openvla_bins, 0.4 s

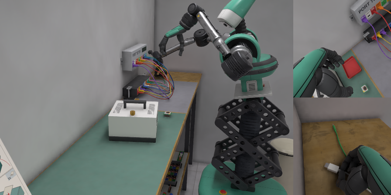R 85 -153 2265, -31 77 55, 79 -11 60, 0, tips 18 37 106, 19 53 107, 7 43 71, -10 40 64, -21 40 57. L 124 -215 1442, -1 95 30, 95 10 -29, 61, tips 15 -9 125, 21 -85 126, 4 -85 125, -12 -86 122, -27 -87 110. Base. Camera 538, 1 -95 -30

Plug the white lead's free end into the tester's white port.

128 117 124 128 128 128 0 127 126 129 127 130 129 128 128 125 128 129 126 128 128 127 128 128 128 128 128 128 161 128 128 128 128 128 128 128 128 128 128 128 128 128 128 128 128 128 128
